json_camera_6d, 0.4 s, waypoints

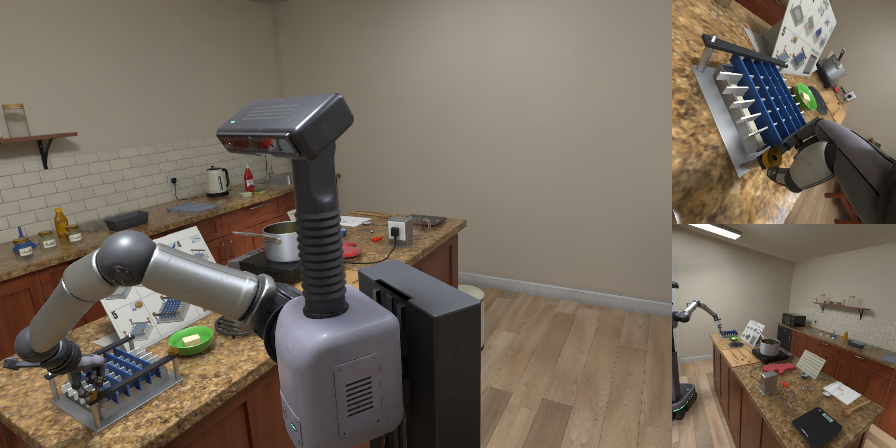R -525 364 990, 8 96 25, 26 -27 93, 9, tips 9 25 104, 13 55 105, 6 38 53, -9 36 46. Base. Camera 657, -8 -96 -26
{"arm": {"position": [-0.525, 0.364, 0.990], "rotation": [-0.961, 0.011, 0.277, 0.264, -0.266, 0.927], "gripper": 0.009, "thumb": [0.009, 0.025, 0.104], "index": [0.013, 0.055, 0.105], "middle": [0.006, 0.038, 0.053], "ring": [-0.009, 0.036, 0.046]}, "base": [0.000, 0.000, 0.000]}

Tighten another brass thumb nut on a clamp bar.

{"arm": {"position": [-0.527, 0.364, 0.990], "rotation": [-0.962, 0.010, 0.273, 0.260, -0.265, 0.928], "gripper": 0.018, "thumb": [0.011, 0.017, 0.104], "index": [0.013, 0.062, 0.105], "middle": [0.006, 0.038, 0.055], "ring": [-0.009, 0.036, 0.048]}, "base": [0.000, 0.000, 0.000]}
